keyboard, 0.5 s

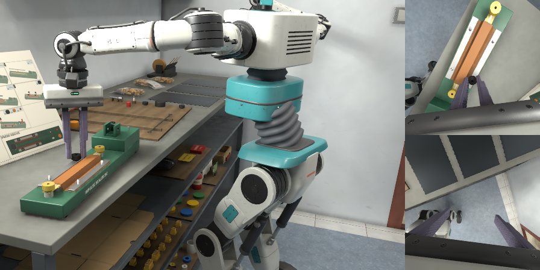R 236 229 1912, 0 100 0, 72 0 69, 128. L -291 364 953, 0 100 0, -91 0 -41, 22. Base. Camera 428, 2 30 95, 100 -5 0

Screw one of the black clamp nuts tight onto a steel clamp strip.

L> a1 e60 x22
